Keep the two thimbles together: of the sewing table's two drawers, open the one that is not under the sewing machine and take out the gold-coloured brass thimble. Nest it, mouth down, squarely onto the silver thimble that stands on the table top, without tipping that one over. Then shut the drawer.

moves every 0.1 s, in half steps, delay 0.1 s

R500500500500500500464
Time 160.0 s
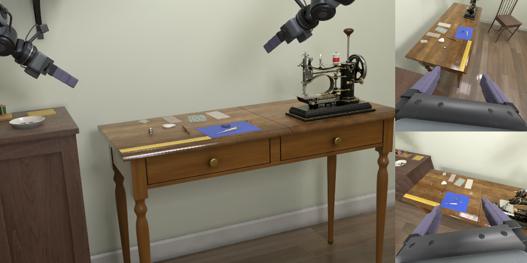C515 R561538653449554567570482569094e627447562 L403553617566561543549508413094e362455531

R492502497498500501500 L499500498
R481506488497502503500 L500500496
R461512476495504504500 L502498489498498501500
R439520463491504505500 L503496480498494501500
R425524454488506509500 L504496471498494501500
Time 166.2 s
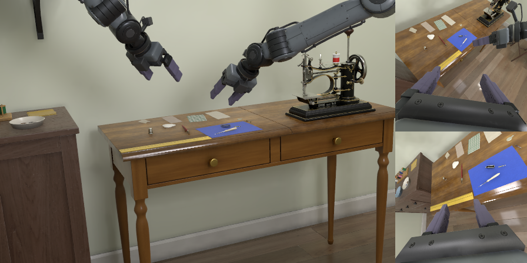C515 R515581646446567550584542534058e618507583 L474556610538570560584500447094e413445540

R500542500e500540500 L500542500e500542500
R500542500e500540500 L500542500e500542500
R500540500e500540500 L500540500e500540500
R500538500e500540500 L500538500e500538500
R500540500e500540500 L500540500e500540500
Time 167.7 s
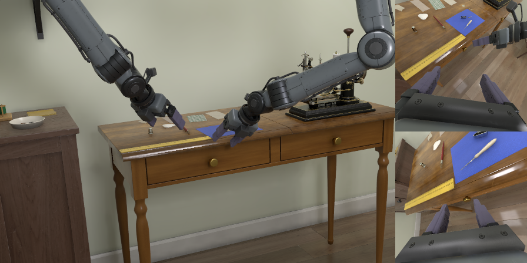C515 R515616646446567550584542534058e617541583 L474591610538570560584500447094e413480540

R500542500e500542500 L500540500e500540500
R500538500e502540499 L500538500e499538498
R500530500e503538497 L500530500e499532496
R500520500e503530497 L500520500e499522496
R500510500 L500510500
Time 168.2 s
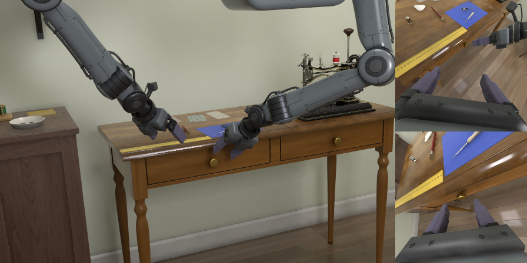C515 R515625646446567550584542534058e618551582 L474599610538570560585500447094e413489540

hold
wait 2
L500502500
hold
R492510507
R481524518
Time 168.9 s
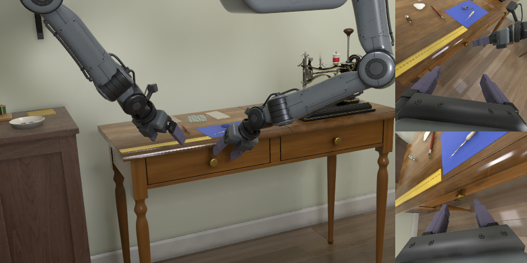C515 R514625646446567550584542534058e617552583 L474600610538570560585500447094e413489540

R473532525
R470534528500502500500
R473532525
R477528519
R482524515
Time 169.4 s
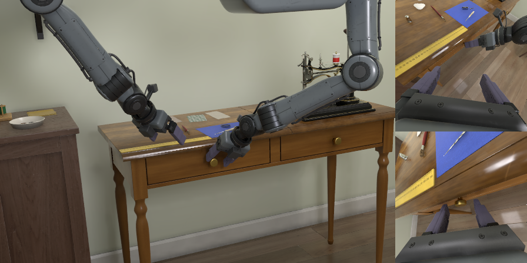C515 R507634653446567551584542533058e607554590 L474600610538570560585500447094e413489540

R486520514
R491512510
hold
hold
hold
